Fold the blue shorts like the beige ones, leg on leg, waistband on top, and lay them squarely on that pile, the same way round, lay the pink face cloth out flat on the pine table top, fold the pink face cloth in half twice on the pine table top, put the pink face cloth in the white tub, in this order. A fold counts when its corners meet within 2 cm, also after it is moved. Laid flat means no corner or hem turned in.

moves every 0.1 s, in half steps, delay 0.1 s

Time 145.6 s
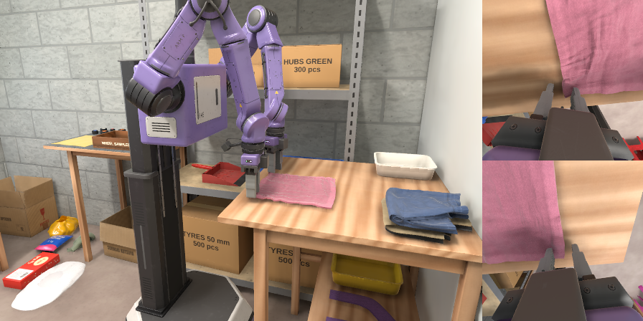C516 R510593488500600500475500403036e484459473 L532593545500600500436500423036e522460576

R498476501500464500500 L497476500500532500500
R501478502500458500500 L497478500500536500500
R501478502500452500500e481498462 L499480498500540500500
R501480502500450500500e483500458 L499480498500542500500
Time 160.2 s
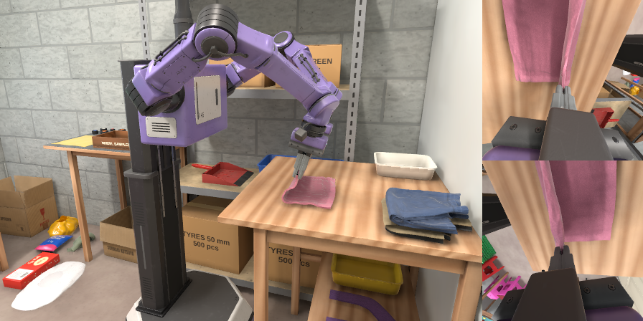C516 R543577479475596510590527466004e490483443 L560577531474596510410473533003e546482592

R548536481508500521500 L547536484509500523500
R545540483508500521500 L543540484508500521500
R538540485505500518500 L537538486505500518500
R531536488506500515500 L529536489505500514500
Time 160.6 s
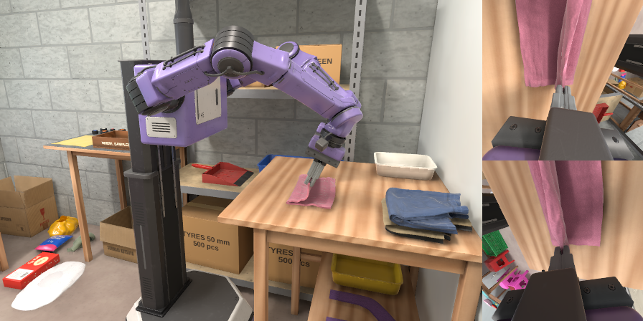C516 R551582476463592514586539468004e499493447 L568582528463592514414460532003e550493584

R521528492 L523528494504500509500
R515520494503500508500 L515520497503500508500
L509512499
hold
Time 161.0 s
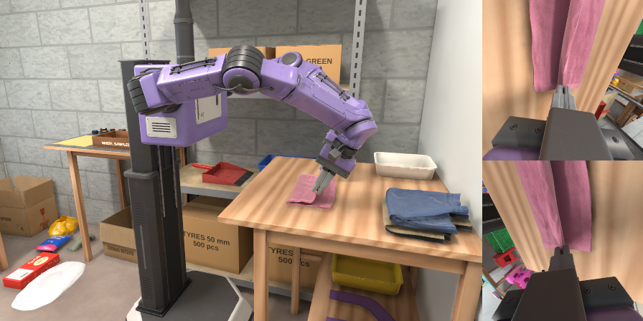C516 R555587475457589516583546469004e504502452 L572587527457589516417454531003e551501579

hold
L500500500
hold
hold
R502502499 L503502500501500502500
